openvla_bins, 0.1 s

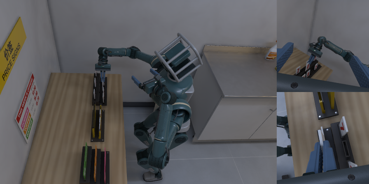R -261 -87 1608, -5 97 23, -99 -2 -14, 4. L 24 -93 1161, -57 -58 58, 82 -36 45, 110. Base. Camera 1314, 11 -68 -72

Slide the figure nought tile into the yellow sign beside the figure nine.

128 142 116 128 128 128 0 128 128 128 128 128 128 255 128 128 128
